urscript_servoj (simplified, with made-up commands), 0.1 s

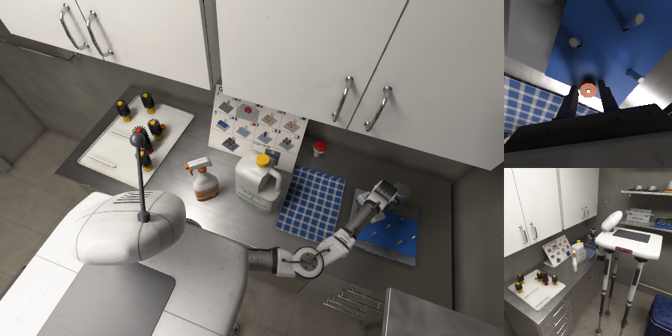R joints 82 91 -85 56 88 -96 -156, 636 -533 61, -1 1 -100, -76 -65 0, 36. Torso joints 671. Base. Camera 66 -248 1124, 51 16 -85, 34 -94 3
servoj([1.4227, 1.5940, -1.4770, 0.9859, 1.5400, -1.6703, -2.7149])
rq_move(171)
set_torso([0.671])
set_base([0.000, 0.000, 0.0000])

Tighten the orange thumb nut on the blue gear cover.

rq_move(250)
set_base([0.000, 0.000, -0.0002])
